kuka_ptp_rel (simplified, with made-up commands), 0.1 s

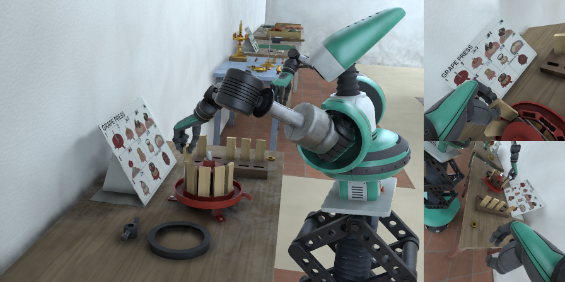R joints 115 84 -93 61 123 -104 -90, 410 -564 211, 0 -1 -100, 26 97 -1, 28, tips 15 25 125, 23 69 125, 6 68 125, -10 40 66, -21 39 60. L joints 137 42 -124 116 75 -57 75, 528 108 179, 0 -1 -100, -100 7 0, 7, tips 15 -41 124, 21 -64 127, 3 -63 126, -10 -40 67, -22 -39 60. Torso joints 215. Base. Camera -129 1407 697, 38 -87 -32, -91 -42 4

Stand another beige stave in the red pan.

R: PTP_REL {A1 0.01, A2 0.03, A3 0.01, A4 0.05, A5 -0.01, A6 0.00, A7 0.02}
R: GRIP(28.0)
L: PTP_REL {A1 0.10, A2 0.91, A3 -0.36, A4 1.66, A5 -2.73, A6 0.69, A7 1.72}
L: GRIP(0.0)
